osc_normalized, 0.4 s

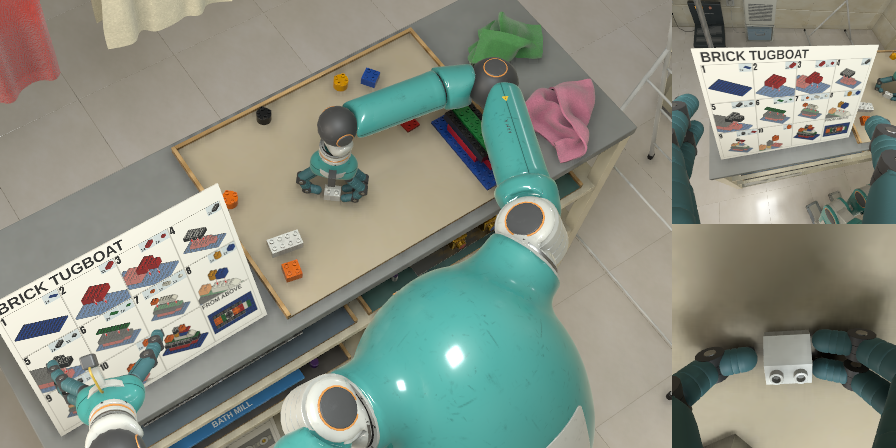R 465 -153 8, 0 1 -100, -75 -66 0, 38, tips 0 -28 129, 12 27 131, -12 27 130. L 328 426 380, 73 -37 -58, -38 -92 11, 126, tips 0 75 145, 12 -74 147, -12 -74 147. Base. Camera -225 591 1720, 32 -36 -87, -68 -73 5

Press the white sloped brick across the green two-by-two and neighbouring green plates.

[0.000, 0.000, -0.010, 0.000, 0.000, 0.000, 0.58, 0.000, 0.007, 0.000, 0.000, -0.018, -0.003, 0.000, -0.032, 0.000, 0.000, 0.000, 0.000, 0.000, 0.000, 0.000, -1.00, 0.000, 0.000, 0.000, 0.000, 0.000, 0.000, 0.000, 0.000, 0.000, 0.000, 0.000, 0.000]
